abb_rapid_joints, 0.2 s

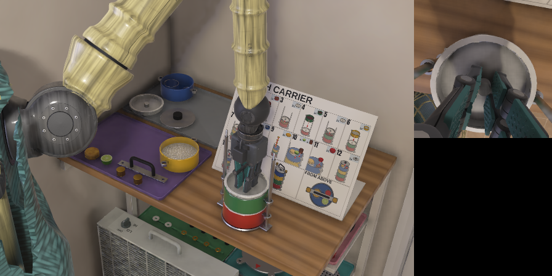R joints 156 41 -60 130 55 -5 111, 249 -660 989, 2 -1 -100, -80 -61 -1, 15. Torso joints 815. Base. Camera -882 -269 1985, 79 -20 -59, -23 -97 2
MoveAbsJ [155.8,40.6,-59.6,130.0,54.6,-4.9,110.8], vmax, fine, tool0;
g_MoveTo 15.4;
Set_torso [814.6];
Set_base [0.0,0.0,0.0];

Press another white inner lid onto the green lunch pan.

MoveAbsJ [155.2,41.0,-59.0,129.7,54.8,-4.5,110.9], vmax, fine, tool0;
g_MoveTo 0.0;
